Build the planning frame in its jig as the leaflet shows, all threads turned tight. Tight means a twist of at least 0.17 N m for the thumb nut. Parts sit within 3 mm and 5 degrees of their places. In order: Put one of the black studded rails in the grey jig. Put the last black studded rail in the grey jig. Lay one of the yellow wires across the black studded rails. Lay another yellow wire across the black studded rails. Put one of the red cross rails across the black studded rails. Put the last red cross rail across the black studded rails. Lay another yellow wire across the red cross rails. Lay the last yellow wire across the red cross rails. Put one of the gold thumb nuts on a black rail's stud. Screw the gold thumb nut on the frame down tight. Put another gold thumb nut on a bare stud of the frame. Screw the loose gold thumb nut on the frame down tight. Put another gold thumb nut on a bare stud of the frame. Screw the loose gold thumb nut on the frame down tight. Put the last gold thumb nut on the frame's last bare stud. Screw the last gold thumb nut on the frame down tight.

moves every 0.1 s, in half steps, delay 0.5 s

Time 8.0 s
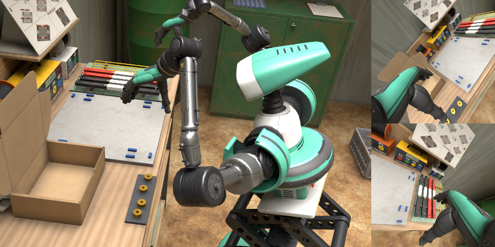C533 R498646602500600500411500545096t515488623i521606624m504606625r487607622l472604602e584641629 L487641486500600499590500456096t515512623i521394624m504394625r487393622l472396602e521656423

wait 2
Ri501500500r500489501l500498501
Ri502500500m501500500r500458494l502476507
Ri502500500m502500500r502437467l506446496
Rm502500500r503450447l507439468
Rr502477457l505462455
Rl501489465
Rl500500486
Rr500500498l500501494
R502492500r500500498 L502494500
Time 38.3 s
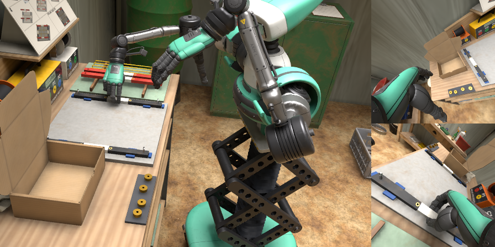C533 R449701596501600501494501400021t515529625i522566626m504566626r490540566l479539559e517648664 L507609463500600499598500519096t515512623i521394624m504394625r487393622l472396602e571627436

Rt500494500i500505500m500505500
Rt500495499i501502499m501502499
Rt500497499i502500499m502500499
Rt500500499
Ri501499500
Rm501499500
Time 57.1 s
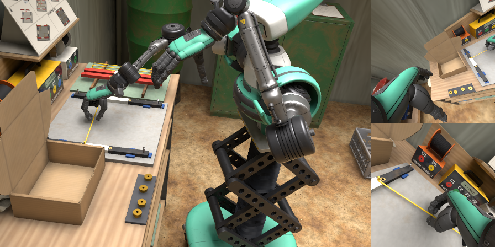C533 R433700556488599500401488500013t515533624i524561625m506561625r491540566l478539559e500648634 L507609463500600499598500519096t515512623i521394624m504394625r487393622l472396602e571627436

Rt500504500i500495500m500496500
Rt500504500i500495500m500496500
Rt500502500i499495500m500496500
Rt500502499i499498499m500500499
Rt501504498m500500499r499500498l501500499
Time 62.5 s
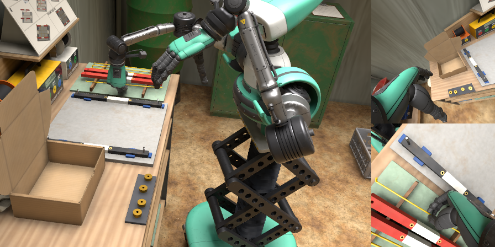C533 R452701623505567574494574433001t515538624i524554625m506555625r490541561l478540555e511642657 L507609463500600499598500519096t515512623i521394624m504394625r487393622l472396602e571627436

Rm500502500
Rt500498500i500502500m500503500
Rt500497500i500503500m500503500
Rt500497500i500505500m500503500r500500502l500500502
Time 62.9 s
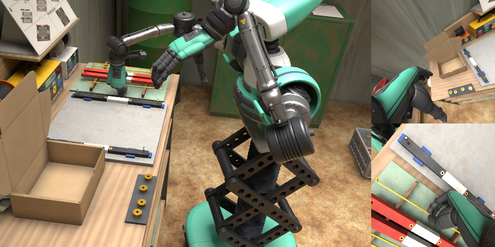C533 R452701623505567574494574433002t515538624i524555626m506555625r490541561l478540555e511642657 L507609463500600499598500519096t515512623i521394624m504394625r487393622l472396602e571627436

Rt500497500
Rm500502500r500499503
Rr500500502l500500502
Rr500500502
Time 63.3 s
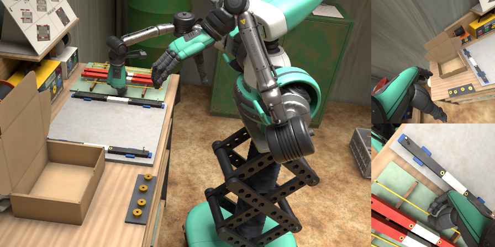C533 R452701623505567574494574433005t515537624i524556626m506558625r490541561l478540555e511642657 L507609463500600499598500519096t515512623i521394624m504394625r487393622l472396602e571627436

Rr500500502
Rl501500501
hold
hold
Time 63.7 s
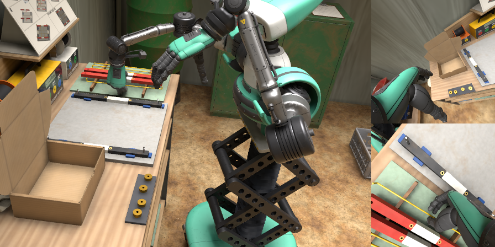C533 R452701623505567574494574433012t514533624i524561626m506560625r490540564l478540557e511642657 L507609463500600499598500519096t515512623i521394624m504394625r487393622l472396602e571627436

hold
R500496498
R499488490
R499480484
R499478486494502500500
R502482494486502501500
R502488502476500500500
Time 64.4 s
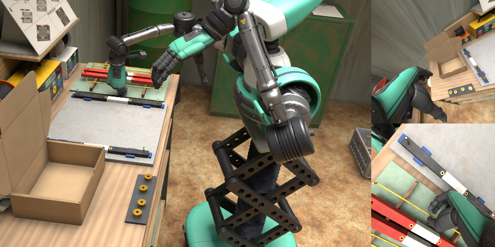C533 R452701623505567574494574433012t515533624i524561626m506561625r490540566l479539559e511642657 L507609463500600499598500519096t515512623i521394624m504394625r487393622l472396602e571627436

R501492508468500502500
R501494512464500503500
R501492512464500503500
R501492512464500503500e535500536
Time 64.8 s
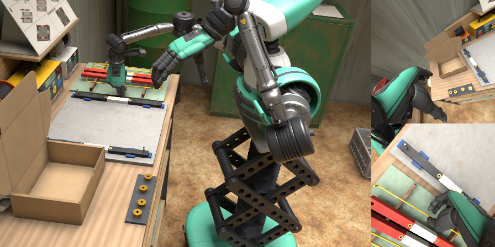C533 R451697620506568573494573432013t515533624i524561626m506561625r490540566l479539559e510641656 L507609463500600499598500519096t515512623i521394624m504394625r487393622l472396602e571627436

R503494512464500503500
R503494512464500503500
R501494512466500502500
R501494512466500502500
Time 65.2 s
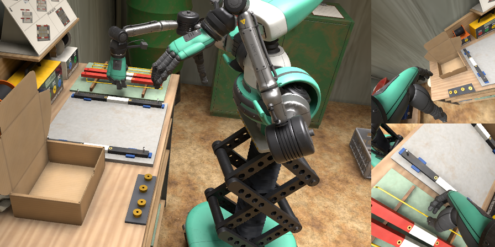C533 R451696621505583556493556418013t515533624i524561626m506561625r490540566l479539559e515642662 L507609463500600499598500519096t515512623i521394624m504394625r487393622l472396602e571627436

R501494512464500503500
R501496514464502503500
R501496512466502502500
R501496510470500502500
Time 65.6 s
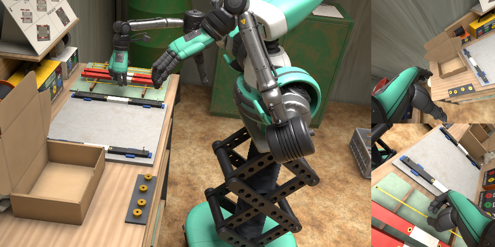C533 R452695622503595532492532406013t515533624i524561626m506561625r490540566l479539559e522643669 L507609463500600499598500519096t515512623i521394624m504394625r487393622l472396602e571627436

R501496508476500502500
R500498504
R500500502496500500500
hold
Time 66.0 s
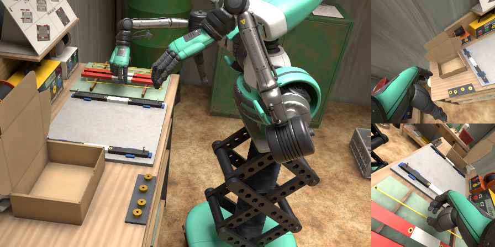C533 R452694624500600506492506401013t515533624i524561626m506561625r490540566l479539559e528645674 L507609463500600499598500519096t515512623i521394624m504394625r487393622l472396602e571627436

hold
hold
R500508500
R500518500500498500500
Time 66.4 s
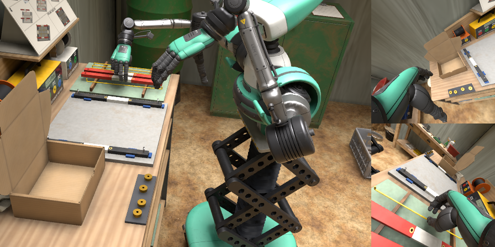C533 R452693625499599489491489401013t515533624i524561626m506561625r490540566l479539559e531646676 L507609463500600499598500519096t515512623i521394624m504394625r487393622l472396602e571627436

R500524502500496500500
R500522502500496500500
R500522502500496500500
R500520502
R500512502500498500500
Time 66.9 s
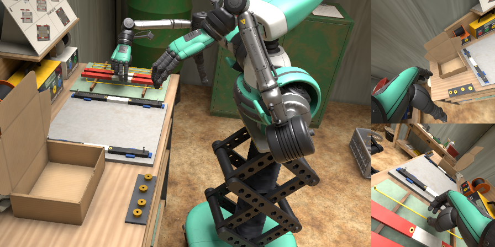C533 R452694625499599489492489401013t515533624i524561626m506561625r490540566l479539559e531647676 L507609463500600499598500519096t515512623i521394624m504394625r487393622l472396602e571627436

hold
hold
Rt500502500i500497500m500498500
Rt500505500i500494500m500496500
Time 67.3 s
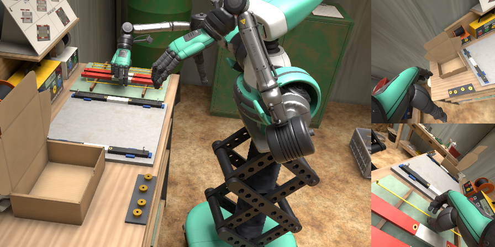C533 R452699625499599489494489401013t515533624i524561626m506561625r490540566l479539559e530648675 L507609463500600499598500519096t515512623i521394624m504394625r487393622l472396602e571627436

hold
Rt500504500i500494499m500496500
Rt500504500i500494499m500496500
Rt500499500i500499500m500496500
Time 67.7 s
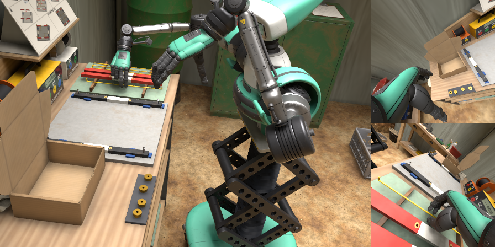C533 R452701626499599489495489401012t515533624i524561626m506561625r490540566l479539559e530649675 L507609463500600499598500519096t515512623i521394624m504394625r487393622l472396602e571627436

Ri499500500m500496500
Rt501504499i499498499m500500499
Rt501507498i499497499r500500498l500500499
Rm500501500r500500497l500500498
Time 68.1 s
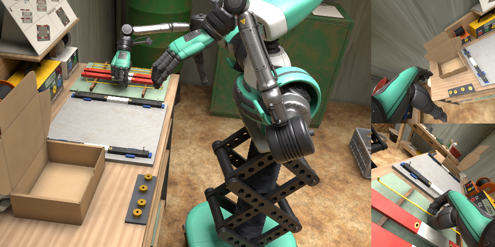C533 R452701626499599489495489401003t515538624i524554625m506556625r490540566l479539559e530648675 L507609463500600499598500519096t515512623i521394624m504394625r487393622l472396602e571627436

Rt500505499m500499500l500500497
Rt500504499r500501498
Rm500497499r500501498
R502498500
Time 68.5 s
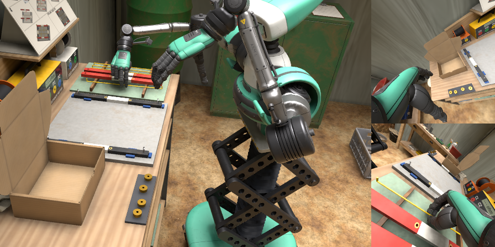C533 R452701626499599489495489401002t515537625i524554625m506554625r490540566l479539559e530648675 L507609463500600499598500519096t515512623i521394624m504394625r487393622l472396602e571627436

R502486500504500500500
R500476500510500499500
R500480496518502497500
R501492492528502496500
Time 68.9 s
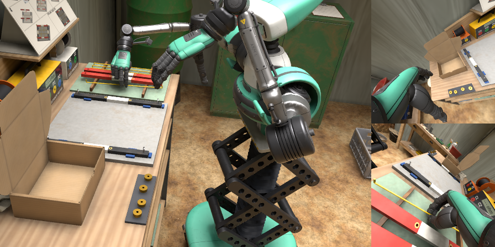C533 R452701626499599489495489401001t515538624i524554626m507555625r490541563l479540556e530648675 L507609463500600499598500519096t515512623i521394624m504394625r487393622l472396602e571627436

R501498492534502498500e483484489
R499500492534502498500e481484487
R500500494534502498500
R500502494536502497500
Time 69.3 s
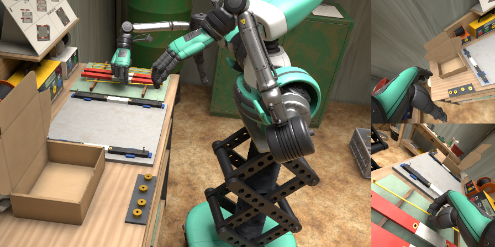C533 R452698626500600494495494400001t515538624i524553625m507555625r490541562l479540556e530648675 L507609463500600499598500519096t515512623i521394624m504394625r487393622l472396602e571627436

R499500492536502497500
R499502492536502497500
R499500492536502497500
R500502494536502497500
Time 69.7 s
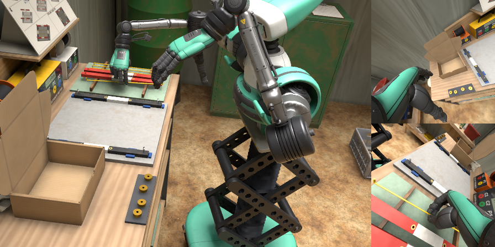C533 R452698625503598518493518402001t515538624i524553625m507555625r490541562l479540556e526645673 L507609463500600499598500519096t515512623i521394624m504394625r487393622l472396602e571627436

R500502494534502498500
R500502494534502498500
R499502492536502497500
R500504494534500498500e471490462
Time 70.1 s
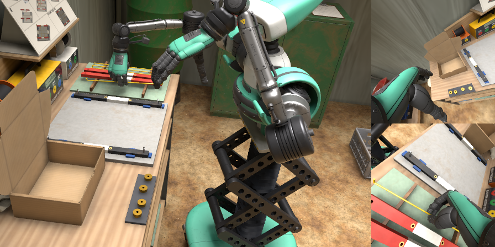C533 R452698625505590544492544410001t515538624i524553625m507555625r490541562l479540556e521643668 L507609463500600499598500519096t515512623i521394624m504394625r487393622l472396602e571627436

R500508494528500498500
R502510496520502499500
R502508500510500499500
hold
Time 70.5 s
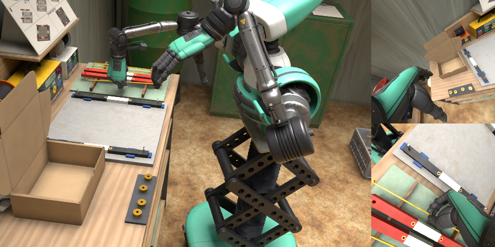C533 R452698624508575565492566425001t515538624i524553625m507555625r490541562l479540556e514642661 L507609463500600499598500519096t515512623i521394624m504394625r487393622l472396602e571627436

hold
hold
R500500498
R500504498
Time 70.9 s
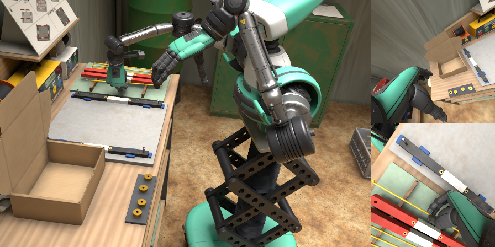C533 R452699624510562578493579439001t515538624i524553625m507555625r490541562l479540556e509641654 L507609463500600499598500519096t515512623i521394624m504394625r487393622l472396602e571627436

R500506498
R500506500500502502500
R500506500
hold
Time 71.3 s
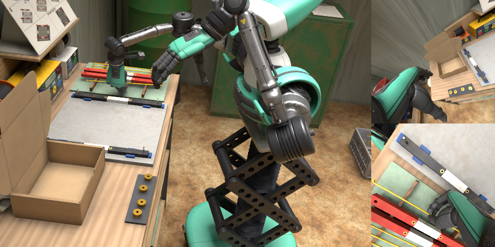C533 R452699624509561578493579439001t515538624i524553625m507555625r490541562l479540556e509641654 L507609463500600499598500519096t515512623i521394624m504394625r487393622l472396602e571627436

hold
hold
Rt501502500i500499500m500499500
Rt500501500i500499500m500499500
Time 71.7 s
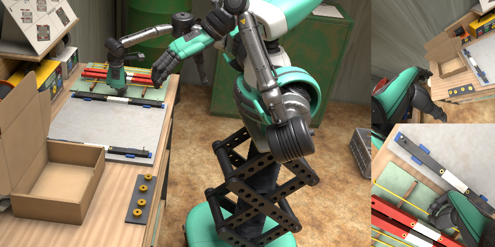C533 R452701624509561578492579439001t515538624i524553626m507555625r490541562l479540556e509642654 L507609463500600499598500519096t515512623i521394624m504394625r487393622l472396602e571627436

Rt500499500i500501500m500501500
Rt500498500i500502500m500502500
Rt500498500i500503500m500503500
Rt500497500i500503500m500503500
Rt500497500i500505500m500504500r500500502l500500501
Rl500500502
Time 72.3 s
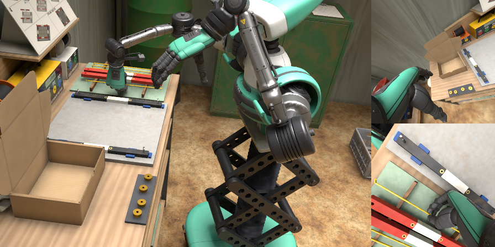C533 R452701624509562578492579439002t515538625i524554626m507555626r490541562l479540556e509642654 L507609463500600499598500519096t515512623i521394624m504394625r487393622l472396602e571627436

hold
Rr500500502l500500502
Rm499501500
hold
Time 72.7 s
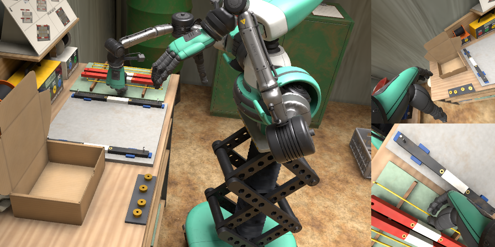C533 R452701624509562578492579439007t515535625i524557626m507558626r490541562l479540556e509642654 L507609463500600499598500519096t515512623i521394624m504394625r487393622l472396602e571627436

Rr500499501
hold
Rm500502500
hold
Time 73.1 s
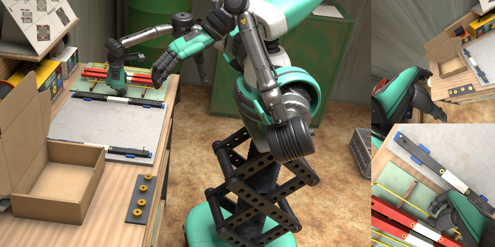C533 R452701624509562578492579439012t515533625i524561626m507560625r490541564l479539558e509642654 L507609463500600499598500519096t515512623i521394624m504394625r487393622l472396602e571627436

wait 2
R500494494
R499484484m501502501
R499478480496498498500m501500501
R499480488488498499500m500499500
R500484500478500502500
R503488508468500504500
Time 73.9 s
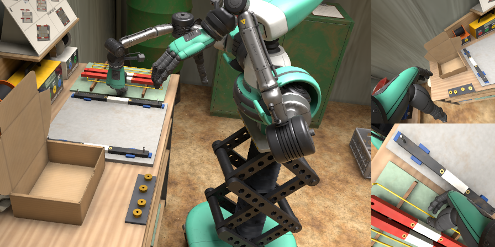C533 R452701624509562578492579439012t515533625i524561626m506561625r491540566l478539559e509642654 L507609463500600499598500519096t515512623i521394624m504394625r487393622l472396602e571627436

R503492512464500505500
R501492512462498503500
R501492512462498503500
R501492512462500503500
